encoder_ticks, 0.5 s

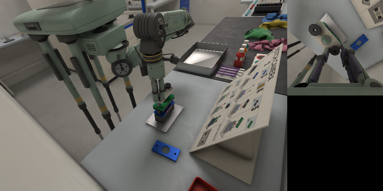R joints -42 111 59 124 55 101 -132, 510 -153 171, 0 0 -100, 64 -77 0, 34. Torso joints 611. Base. Camera 722 -529 532, -46 62 -64, 86 48 -16
1573,3311,2720,3458,2669,3201,550,34,611,0,0,2048

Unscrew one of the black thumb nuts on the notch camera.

1605,3265,2701,3458,2691,3248,1305,34,610,0,0,2048
